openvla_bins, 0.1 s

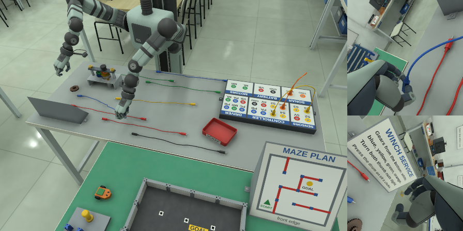R -603 -232 1287, -24 53 81, -49 65 -58, 14, tips 15 21 90, 14 58 91, 5 37 62, -9 34 55. L -255 9 1196, 6 68 73, 58 -62 53, 2, tips 14 -28 90, 15 -48 91, 6 -38 53, -9 -36 47. Base. Camera 925, -5 -68 -73

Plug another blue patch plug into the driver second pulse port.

129 128 128 128 128 128 45 128 128 128 128 128 128 128 128 128 128 128 128 129 128 128 128 128 128 0 128 128 128 128 128 128 128 128 128 128 128 128 124 143 128
